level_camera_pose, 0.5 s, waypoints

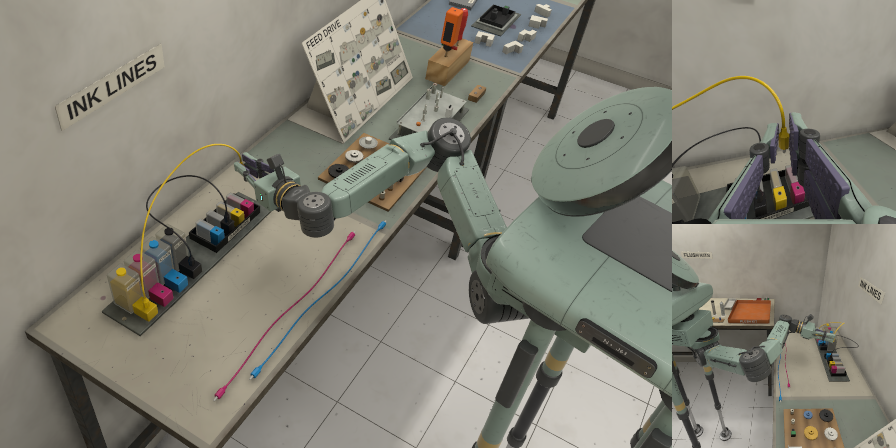R -142 980 1171, -65 15 75, 76 -2 66, 12. Base. Camera 1192, 4 70 71, 100 -6 0
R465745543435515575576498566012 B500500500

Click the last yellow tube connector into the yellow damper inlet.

R461772545437515576577500564000
